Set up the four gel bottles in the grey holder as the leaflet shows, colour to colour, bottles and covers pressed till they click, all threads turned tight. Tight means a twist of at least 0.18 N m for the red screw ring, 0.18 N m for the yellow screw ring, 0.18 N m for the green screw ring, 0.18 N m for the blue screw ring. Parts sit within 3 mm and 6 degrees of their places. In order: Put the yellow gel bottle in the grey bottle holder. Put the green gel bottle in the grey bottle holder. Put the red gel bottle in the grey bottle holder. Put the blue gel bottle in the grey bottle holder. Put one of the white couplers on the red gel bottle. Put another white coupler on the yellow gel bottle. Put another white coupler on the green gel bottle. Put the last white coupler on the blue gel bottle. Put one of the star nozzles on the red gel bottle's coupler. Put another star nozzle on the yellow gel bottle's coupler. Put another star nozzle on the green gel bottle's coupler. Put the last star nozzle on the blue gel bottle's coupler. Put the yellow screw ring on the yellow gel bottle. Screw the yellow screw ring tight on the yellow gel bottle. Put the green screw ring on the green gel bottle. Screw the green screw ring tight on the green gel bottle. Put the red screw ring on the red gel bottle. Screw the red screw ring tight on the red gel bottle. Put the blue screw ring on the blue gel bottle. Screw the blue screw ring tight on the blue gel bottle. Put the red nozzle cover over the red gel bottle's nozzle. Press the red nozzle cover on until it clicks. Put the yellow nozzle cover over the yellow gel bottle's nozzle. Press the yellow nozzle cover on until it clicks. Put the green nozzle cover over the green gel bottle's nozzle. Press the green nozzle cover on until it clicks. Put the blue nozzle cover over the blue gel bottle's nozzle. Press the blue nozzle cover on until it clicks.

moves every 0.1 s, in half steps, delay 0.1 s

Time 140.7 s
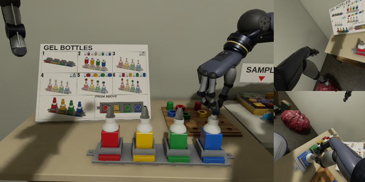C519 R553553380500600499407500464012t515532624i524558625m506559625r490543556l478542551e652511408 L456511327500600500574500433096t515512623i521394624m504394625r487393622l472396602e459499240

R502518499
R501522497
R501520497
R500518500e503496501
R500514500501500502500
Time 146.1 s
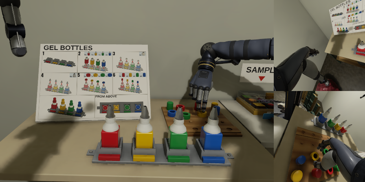C519 R569580443500600500452500412044t515517624i524577626m507577625r490540566l478539559e633520414 L456511327500600500574500433096t515512623i521394624m504394625r487393622l472396602e459499240

R500520500
hold
R500502500
hold
hold
Rt500505500i500495500m500495500
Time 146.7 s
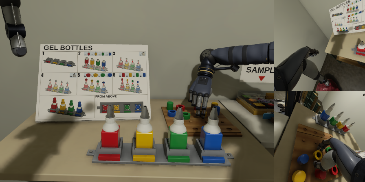C519 R569586443500600500452500412044t515517624i524577626m507577625r490540566l478539559e633522414 L456511327500600500574500433096t515512623i521394624m504394625r487393622l472396602e459499240

hold
Rt500505500i500495500m500495500
Rt500504500i500495500m500495500
Rt500504500i500495500m500495500
Rt501500500i500494500m500495500
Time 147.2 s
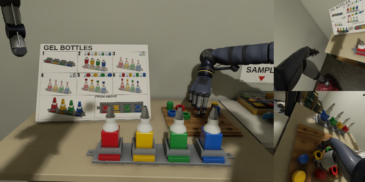C519 R569585443500600500452500412031t515523624i524570626m506570626r490540566l478539559e633522414 L456511327500600500574500433096t515512623i521394624m504394625r487393622l472396602e459499240

Rt501503499i500498499m500499499
Rt501511498i499496499m500497499r500500498l501501498
Rt501519496i499494498m500495498r500500497
Rt501518496i499493498m499493498r500500497l501500497
Rt501517496i499490498m499491497r500500497l501500498
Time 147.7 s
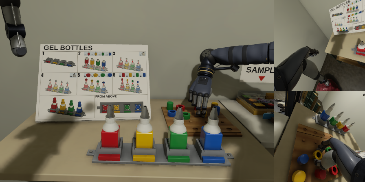C519 R569585443500600500452500412029t515525624i524569625m506569625r490540563l479540557e633522414 L456511327500600500574500433096t515512623i521394624m504394625r487393622l472396602e459499240

Rr500500497l500500498
Rr500500497l500500498
Rr500500497l500500498
hold
R499490498r500501497l500501498
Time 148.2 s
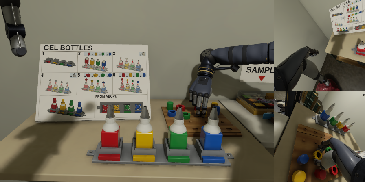C519 R569585443500600500452500412028t515525624i524568626m506568625r490540559l479540554e633522414 L456511327500600500574500433096t515512623i521394624m504394625r487393622l472396602e459499240

R494474494500498500500
R480460480500492500500e497484502
R456458454500486500500r500501499l500501499e485480507
R438458437500480500500
R432458432499478498500
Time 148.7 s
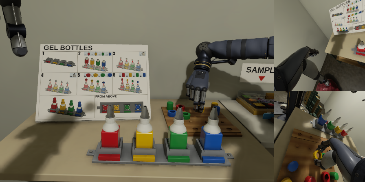C519 R562577436500600500459500409028t515525624i524568626m506568625r490541557l478541552e632519415 L456511327500600500574500433096t515512623i521394624m504394625r487393622l472396602e459499240

R432456432499478498500r500501499l500501499
R432458432500478500500
R434458433498478501500
R434458433498478501500e438482504
R432458432500478500500
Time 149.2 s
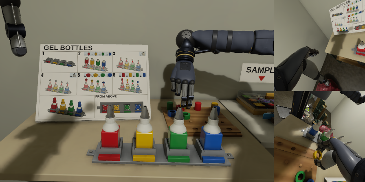C519 R542564416500600500481500402028t515525624i524568626m506568625r490542556l478542551e616516416 L456511327500600500574500433096t515512623i521394624m504394625r487393622l472396602e459499240

R434460431500478500500
R435460432498478501500
R434458433498478501500
R434458433500478500500e417480485
R432458432500478500500e413474480
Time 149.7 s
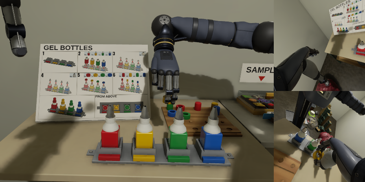C519 R523553397500600500503500400028t515525624i524568626m506568625r490542556l478542551e596512414 L456511327500600500574500433096t515512623i521394624m504394625r487393622l472396602e459499240

R434458433500478500500e413476472
R436462434500478500500e415480467
R449480447501482502500e431488470
R471510469501490502500t500517495r499501500e465504482
R489522490e484510494
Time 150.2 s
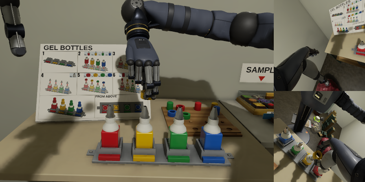C519 R509547382500600501520501402028t515525624i524568626m506568625r490543556l478542551e577508407 L456511327500600500574500433096t515512623i521394624m504394625r487393622l472396602e459499239

R497512499498500501500
hold
hold
hold
hold
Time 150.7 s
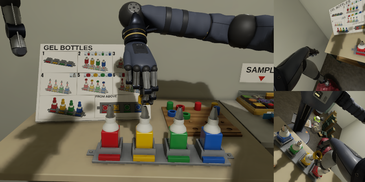C519 R508549382500600500520500402028t514525624i524568626m506568625r489543556l478542551e577509407 L456511327500600500574500433096t515512623i521394624m504394625r487393622l472396602e459499240

hold
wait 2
R502512499
R503524501
R503530501
R500528500
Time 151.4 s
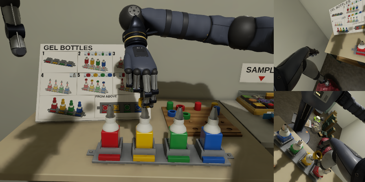C519 R509551382500600500520500402028t514525624i524568626m506568625r489543556l478542551e577511407 L456511327500600500574500433096t515512623i521394624m504394625r487393622l472396602e459499240

R500530500
R500528500
R500522500t502517496m500492498
R500516500
hold
